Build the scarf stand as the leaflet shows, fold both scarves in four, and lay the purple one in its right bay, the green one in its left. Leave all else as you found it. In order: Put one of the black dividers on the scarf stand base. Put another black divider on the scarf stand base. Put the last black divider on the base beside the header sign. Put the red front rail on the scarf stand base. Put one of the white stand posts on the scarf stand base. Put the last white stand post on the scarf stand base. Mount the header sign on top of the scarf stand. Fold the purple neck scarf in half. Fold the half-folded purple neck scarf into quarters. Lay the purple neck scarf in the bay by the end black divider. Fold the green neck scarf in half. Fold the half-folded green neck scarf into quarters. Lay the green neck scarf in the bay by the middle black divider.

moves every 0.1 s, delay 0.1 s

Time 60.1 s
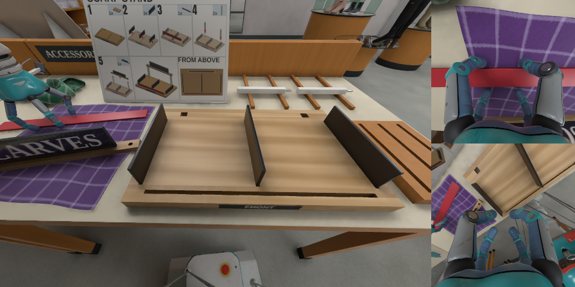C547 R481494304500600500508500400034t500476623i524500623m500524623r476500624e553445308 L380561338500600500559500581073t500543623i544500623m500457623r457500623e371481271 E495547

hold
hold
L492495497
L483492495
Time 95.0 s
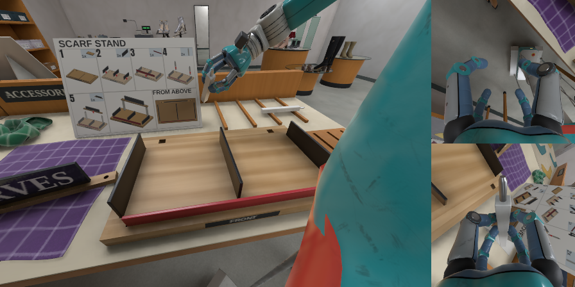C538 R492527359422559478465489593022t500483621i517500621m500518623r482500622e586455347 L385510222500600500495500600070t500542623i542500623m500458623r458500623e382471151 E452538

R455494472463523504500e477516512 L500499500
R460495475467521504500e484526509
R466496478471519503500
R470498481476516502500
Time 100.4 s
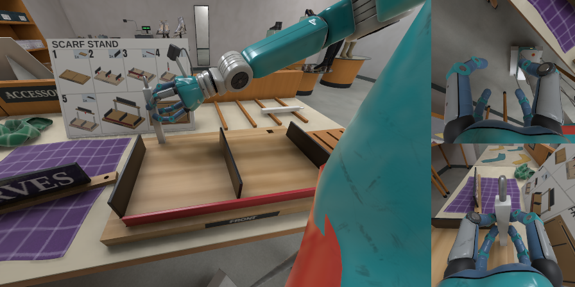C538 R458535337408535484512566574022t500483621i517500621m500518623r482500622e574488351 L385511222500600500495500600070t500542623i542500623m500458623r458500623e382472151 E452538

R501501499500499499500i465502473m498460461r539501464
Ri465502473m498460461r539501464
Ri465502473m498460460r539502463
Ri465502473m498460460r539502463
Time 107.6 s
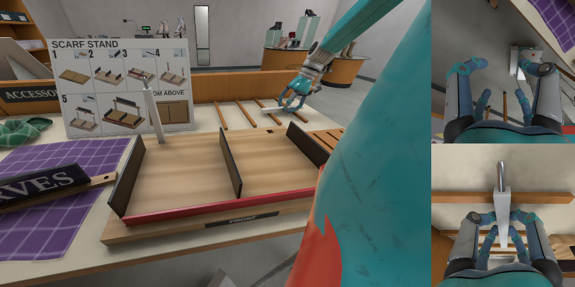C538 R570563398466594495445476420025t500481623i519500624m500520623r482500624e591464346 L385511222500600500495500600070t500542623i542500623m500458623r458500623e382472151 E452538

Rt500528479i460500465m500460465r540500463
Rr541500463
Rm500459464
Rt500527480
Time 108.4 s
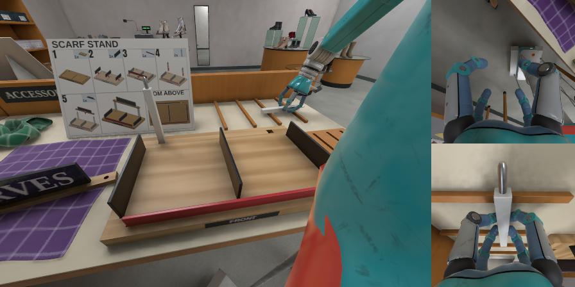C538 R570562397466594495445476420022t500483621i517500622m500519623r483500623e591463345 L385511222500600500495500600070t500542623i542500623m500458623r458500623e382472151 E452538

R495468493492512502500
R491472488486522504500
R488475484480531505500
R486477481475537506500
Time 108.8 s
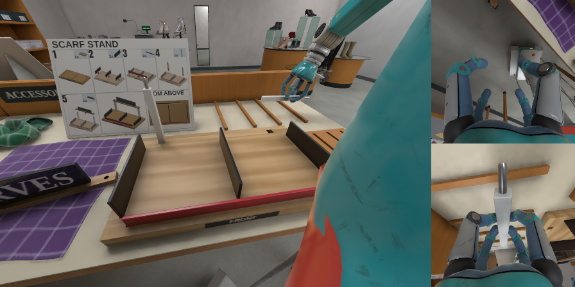C538 R568549395462592491433466434022t500483621i517500622m500519623r483500623e594456342 L385511222500600500495500600070t500542623i542500623m500458623r458500623e382472152 E452538

R485478480474538507500
R486478480474538507500
R486478479474539506500
R486479479474539506500
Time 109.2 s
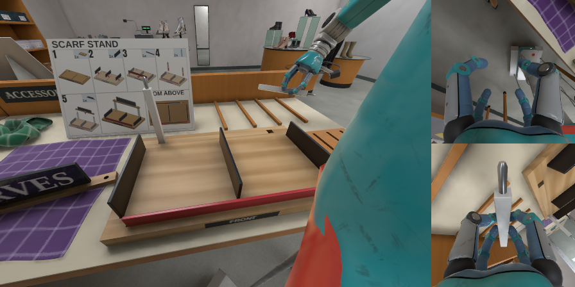C538 R561539386447583482417445495022t500483621i517500622m500519623r483500623e598451339 L385511222500600500495500600070t500542623i542500623m500458623r458500623e382472151 E452538

R486481478475538507500
R487484478472536506500
R487487478466531504500
R487489478462527503500
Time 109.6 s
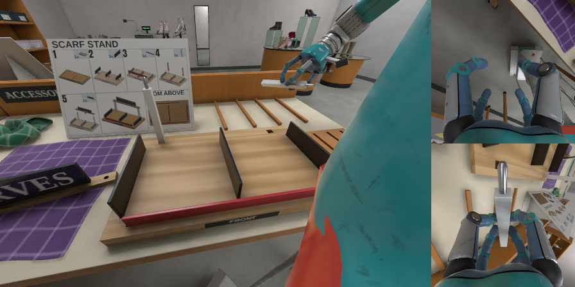C538 R555531377431571486437450560022t500483621i517500622m500519623r483500623e602444332 L385511222500600500495500600070t500542623i542500623m500458623r458500623e382472152 E452538

R487492478461525503500
R488494477461524504500
R488495476461524504500
R488495476461525504500
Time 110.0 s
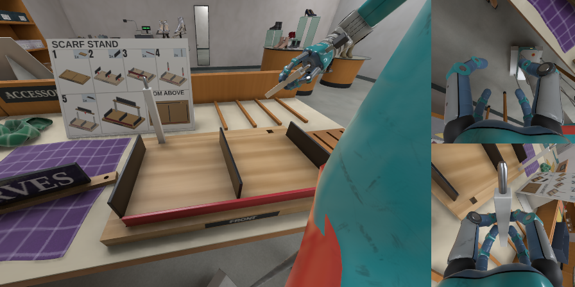C538 R549528368421557478470495595022t500483621i517500622m500519623r483500623e603443332 L385511222500600500495500600070t500542623i542500623m500458623r458500623e382472152 E452538

R488495477461525504500
R489497477463523503500t500527481i461501466m500459463r541501463e504500496
R489500478468520503500
R490503482477514503500i461501466r541501463
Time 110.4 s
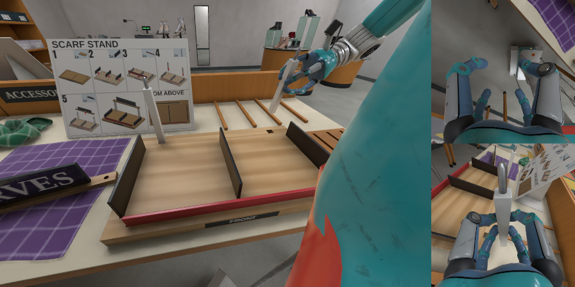C538 R544526357411540480503550587022t500483621i517500622m500519623r483500623e604443331 L385511222500600500495500600070t500542623i542500623m500458623r458500623e382472152 E452538

R493509488489506501500i461501466r541501463
R495509494498501500500i461501466r541501462
Ri461501466r541501462
Ri461501466r541501462
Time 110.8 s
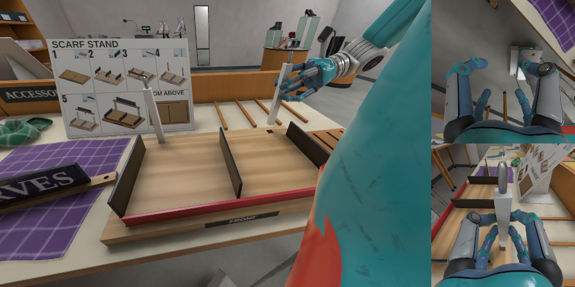C538 R540529352407534484512567573022t500483621i517500622m500519623r483500623e603445332 L385511222500600500495500600070t500542623i542500623m500458623r458500623e382472151 E452538

Ri461501466r541501462
R501499500i461502466r541501462
Ri461502466r541501462
Ri461502466r541502462
Ri461502466r541502462
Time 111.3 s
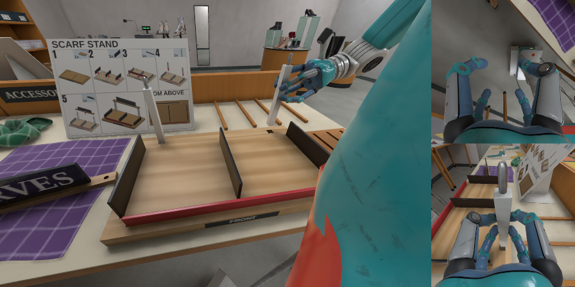C538 R540529352407534484512566574022t500483621i517500622m500519623r483500623e603445332 L385511222500600500495500600070t500542623i542500623m500458623r458500623e382472151 E452538

Rt500526481i461502466r541502462
R501501499501500501500i461502466r541502462
R504504497502501503500i461502466r541502462
R506506495503501505500i461502466r541502462
R507507495504501505500i461502466r541502462
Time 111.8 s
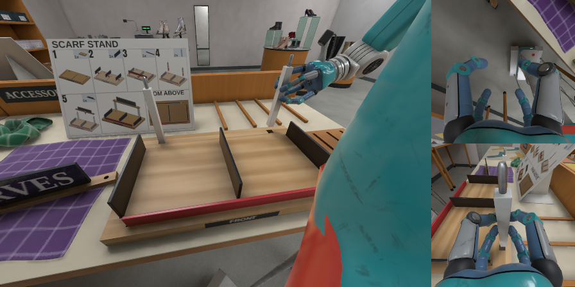C538 R541530352407533485511566575022t500483621i517500622m500519623r483500623e603446333 L385511222500600500495500600070t500542623i542500623m500458623r458500623e382472152 E452538

R505506496504501504500i461502467r541502463
R503504497503501503500i461502467r541502463
R502502498i461502467r541502463
Ri461502467r541502463
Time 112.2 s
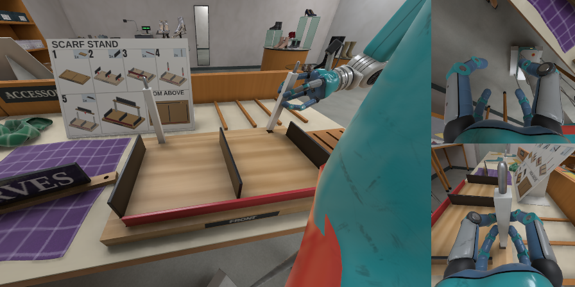C538 R543533350405528488508562578022t500483621i517500622m500519623r483500623e602449335 L385511222500600500495500600070t500542623i542500623m500458623r458500623e382472151 E452538

Ri461502467r541502463
Rt500526482i461502467m499459463r541502463
Ri461502467m499459463r541502463
R501499500i461502466r541502462
R501502500i461502466r541502462
R500504499i461502467r541502462
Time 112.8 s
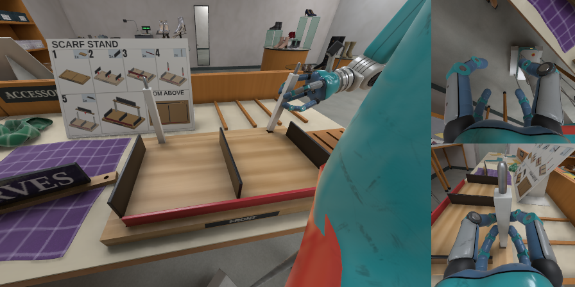C538 R543533350405527488508562578022t500483621i517500622m500519623r483500623e602450335 L385511222500600500495500600070t500542623i542500623m500458623r458500623e382472152 E452538

R500504499i461502467m499459462r541502462
R500502500i461502467m499459462r541502462
Ri461502467m499459462r541502462
Ri461502467m499459462r541502462
R500500500i461502467m499459462r541502462
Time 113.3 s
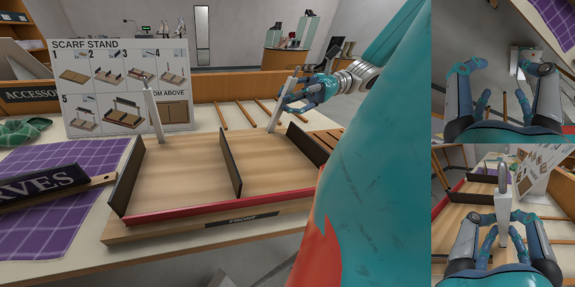C538 R543535350404527488508562578022t500483621i517500622m500519623r483500623e601451336 L385511222500600500495500600070t500542623i542500623m500458623r458500623e382472152 E452538

Ri461503467m499459462r541502462
R501500499i461503467m499459462r541502462
R503499498i461503467m499459462r541502462
R503499497500500501500i461503467m499459462r541502462
R503499497i461503467m499459462r541502462
R503499498500500500500i461503467m499459462r541502462
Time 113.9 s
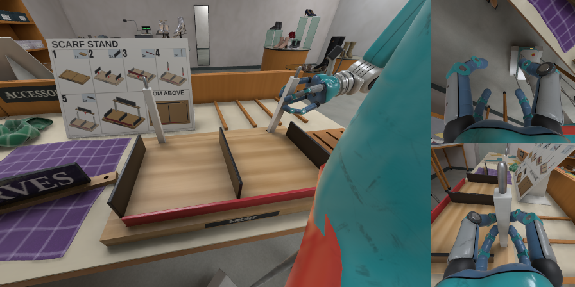C538 R544535349404527488508562578022t500483621i517500622m500519623r483500623e601451336 L385511222500600500495500600070t500542623i542500623m500458623r458500623e382472152 E452538

R502500498i461503467m499459462r541502461
R501501499499500498500i461503467m499459462r541502461
R499501500497500496500i461503467r541502461
R498501501497500496500i461503467r541502461
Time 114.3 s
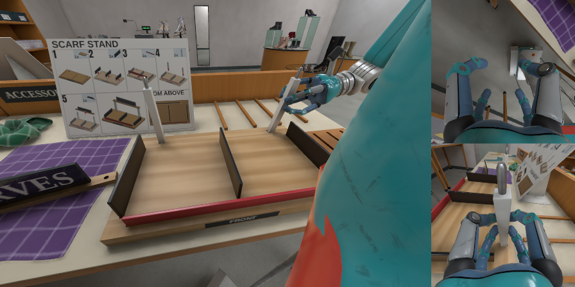C538 R544536349405528488508562578022t500483621i517500622m500519623r483500623e601451336 L385511222500600500495500600070t500542623i542500623m500458623r458500623e382472151 E452538

R497502502497500496500i461503467r541502461
R497502503496500495500i461503467r541502461
R497502503496500495500i461503467m499459461r541503461
R497502502497500496500i461503468m499459462r541503462
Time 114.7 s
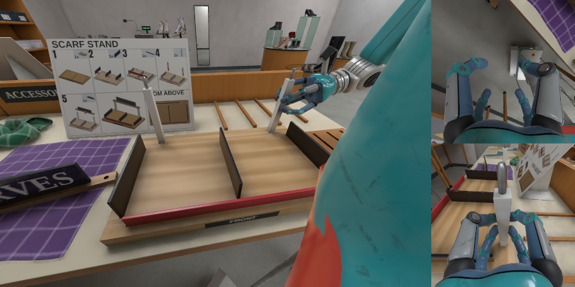C538 R542537351406533487512565575022t500483621i517500622m500519623r483500623e601450336 L385511222500600500495500600070t500542623i542500623m500458623r458500623e382472151 E452538

R497502502497500497500t500526483i461503468m499459462r541503462
R497502502498500497500i461503468m499459462r541503462
R498503501i461503468m499459462r541503462
R499503500i461503468r541503462
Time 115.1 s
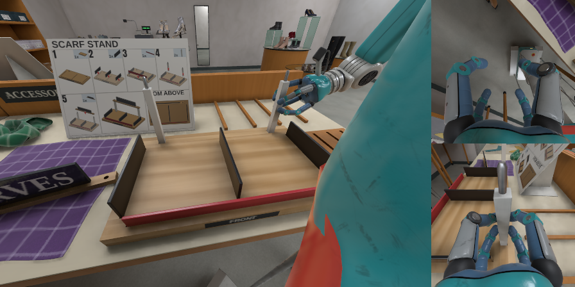C538 R541538351408536486515566573022t500483622i517500622m500519623r483500623e601451336 L385511222500600500495500600070t500542623i542500623m500458623r458500623e382472152 E452538

R500503500i461503468r541503462
Ri461503468r541503462
Ri461503468r541503462
Ri461503468r541503462
Rt500525483i461503468r541503462
R500499500500500500500i461503468r541503462
Ri461503468m499459461r541503461
Ri461503468m499459461r541503461
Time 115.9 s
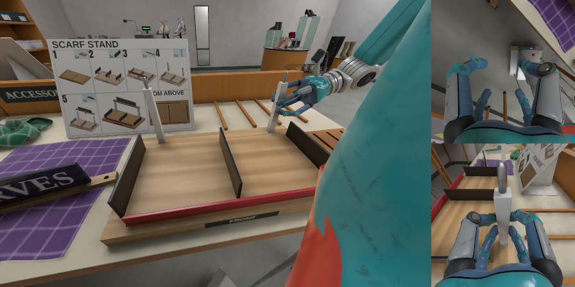C538 R541539352408536486515567573022t500483622i517500622m500519623r483500623e601451337 L385511222500600500495500600070t500542623i542500623m500458623r458500623e382472152 E452538

Ri461503468m499459461r541503461
Ri461503468m499459461r541503461
Ri461503468m499459461r541503461
Ri461503468m499459461r541503461
Ri461503468m499459461r541503461
Rt500519489i470502480m499467475r533502476
Rt500506498i490501496m500489495r511501495
Rt500499500i501500500m500501500r499500500
Rt500498500i502500500m500502500r498500500
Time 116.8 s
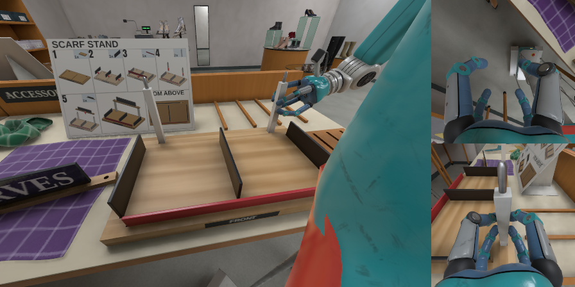C538 R540539352408536486515567573023t500482622i518500623m500519623r483500623e601451337 L385511222500600500495500600070t500542623i542500623m500458623r458500623e382472152 E452538

Rt500497500i502500500m500503500r497500500
Rt500496500i504500500m500504500r495500500
Rt500491500i508500500m500508500r490500500
Rt500491500i509500499
Rt500495501i506500500m500505500r494500500
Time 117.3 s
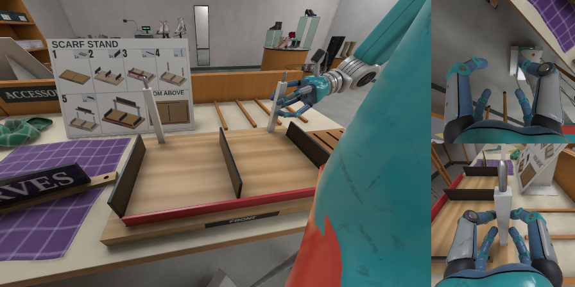C538 R540539352408536486515567573035t500476623i524500623m500524623r476500623e601451337 L385511222500600500495500600070t500542623i542500623m500458623r458500623e382472152 E452538

Ri502500500m500502500r498500500
hold
hold
hold
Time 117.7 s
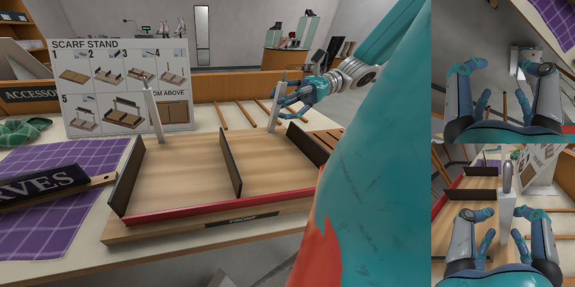C538 R540539352408536486515567573045t500471623i529500623m500529623r471500623e601451337 L385511222500600500495500600070t500542623i542500623m500458623r458500623e382472152 E452538

hold
hold
hold
hold
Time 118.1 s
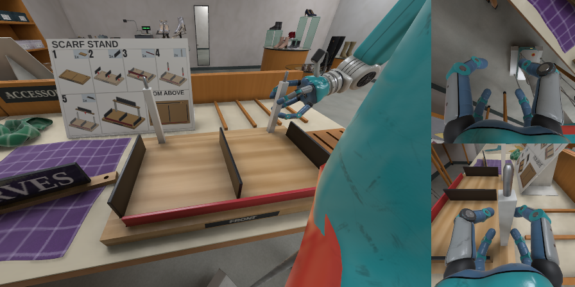C538 R540539352408536486515567573045t500471623i529500623m500529623r471500623e601451337 L385511222500600500495500600070t500542623i542500623m500458623r458500623e382472152 E452538

hold
hold
hold
hold
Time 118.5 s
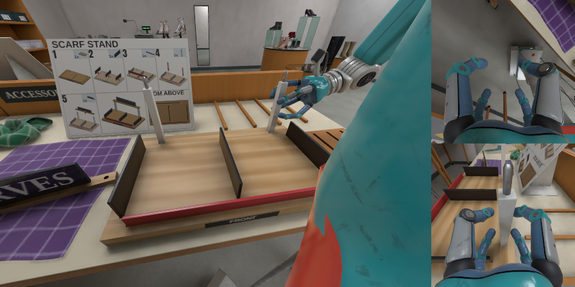C538 R540539352408536486515567573045t500471623i529500623m500529623r471500623e601451337 L385511222500600500495500600070t500542623i542500623m500458623r458500623e382472152 E452538

R518493505
R533488510501500499500t500504500i496500500m500496500r504500500
R530490517506501498500t500505499i495500499m500494499r507500498
R515495522512501496500t500514495i482500493m500482493r519500492
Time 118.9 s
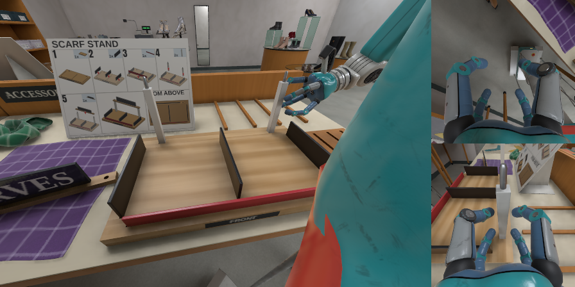C538 R547537354408537486515566574043t500472623i528500623m500528623r472500623e602449335 L385511222500600500495500600070t500542623i542500623m500458623r458500623e382472151 E452538

R494503532522501494500t500504499i496500499m500495499r505500499
R477510539531501492500t500509497i488500496m500488496r512500496
R470514541535500488500t500494503i507500504m500508504r492500504
R469512542535500485500t500494502i507500503m500507503
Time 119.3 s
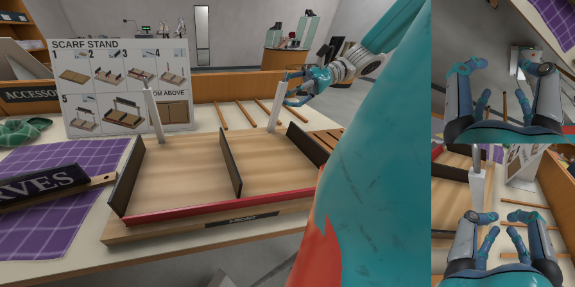C538 R546538367411546500521539590023t500481621i518500620m500517620r483500620e602449335 L385511222500600500495500600070t500542623i542500623m500458623r458500623e382472152 E452538

R469508540534498482500
R471505536532497479500m500504501
R479503524523497483500
R489501511512498489500
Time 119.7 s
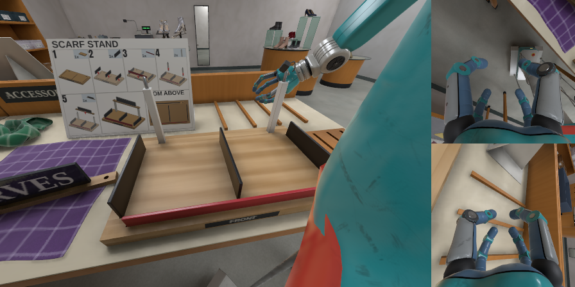C538 R535543383423559523522491597034t500476623i523500623m500523623r477500623e598451338 L385511222500600500495500600070t500542623i542500623m500458623r458500623e382472151 E452538

R495499505506498493500
R496498503505498494500
R495499503505498494500
R495500504505498493500
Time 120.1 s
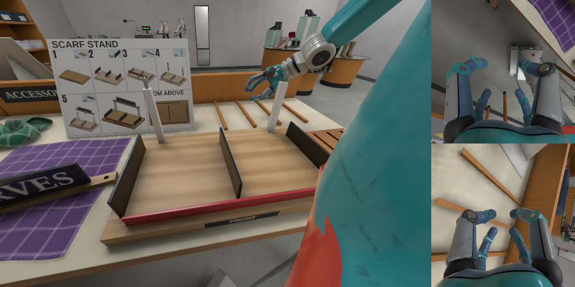C538 R530544389432567532514470594036t500475623i524500623m500524623r476500623e597451339 L385511222500600500495500600070t500542623i542500623m500458623r458500623e382472152 E452538

R495499504505498493500
R495499504505498494500
R496499504504498494500
R495500502503497494500e501506500
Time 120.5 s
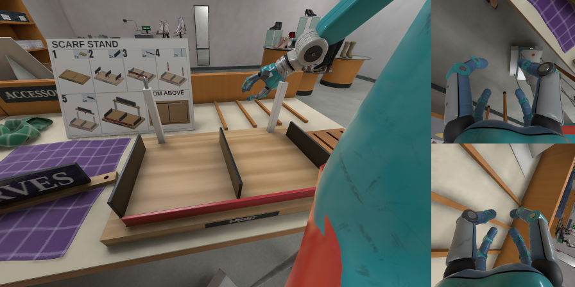C538 R528544390438570534509462592036t500475623i524500623m500524623r476500623e597452340 L385511222500600500495500600070t500542623i542500623m500458623r458500623e382472151 E452538

R494500502504497494500e505512499
R494499503505497491500e501509501
R492496502505494487500
R487494501505490485500
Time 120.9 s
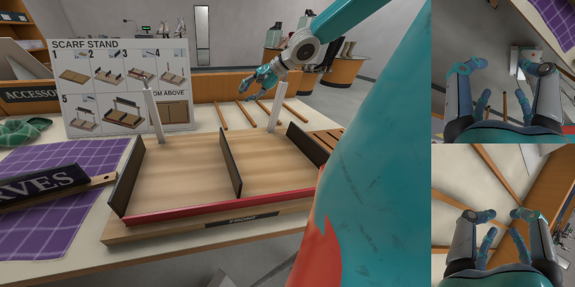C538 R525545392445575536499456590036t500475623i524500623m500524623r476500623e597455340 L385511222500600500495500600070t500542623i542500623m500458623r458500623e382472152 E452538

R488497499504489483500
R488497497504487481500
R484493491501479476500
R480489482497471472500
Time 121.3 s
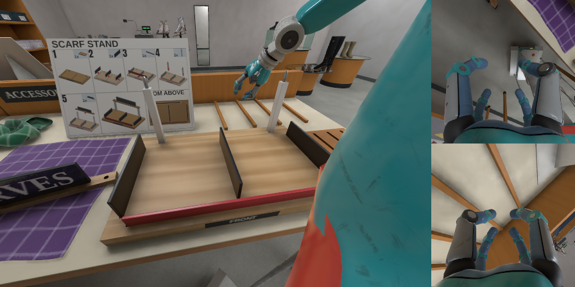C538 R520544391459585534473453584036t500475623i524500623m500524623r476500623e593456343 L385510222500600500495500600070t500542623i542500623m500458623r458500623e382472151 E452538

R481485476494466472500
R485483472491465474500
R486480469489464477500
R484480466489467481500
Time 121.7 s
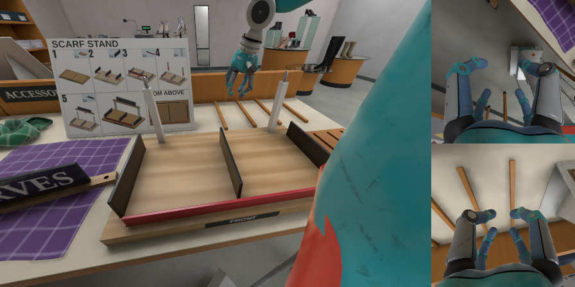C538 R514540383481597516429475565036t500475623i524500623m500524623r476500623e584459349 L385511222500600500495500600070t500542623i542500623m500458623r458500623e382471151 E452538

R478483461493480489500
R473487458
R471488456
R470489455500500500500
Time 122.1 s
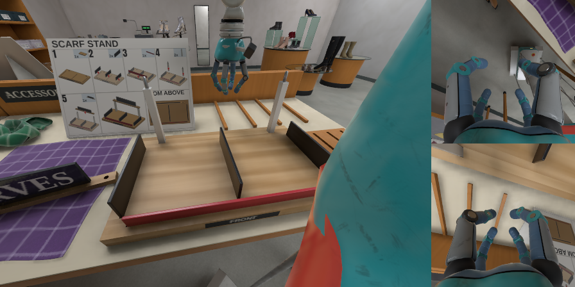C538 R505532365500600501406499535036t500475623i524500623m500524623r476500623e574461353 L385511222500600500495500600070t500542623i542500623m500458623r458500623e382472151 E452538

R470490454500499500500e471503507
R471491453500496500500
R473492452499491500500
R475493451499487500500
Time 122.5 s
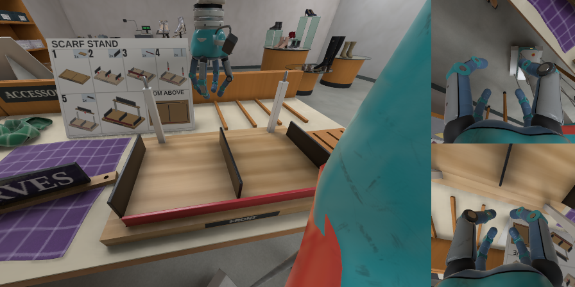C538 R493528348500600501406499533036t500475623i524500623m500524623r476500623e563463356 L385510222500600500495500600070t500542623i542500623m500458623r458500623e382471151 E452538

R476493450500485500500
R476494449500484500500
R477494449500484500500
R479494452500485500500e455503495
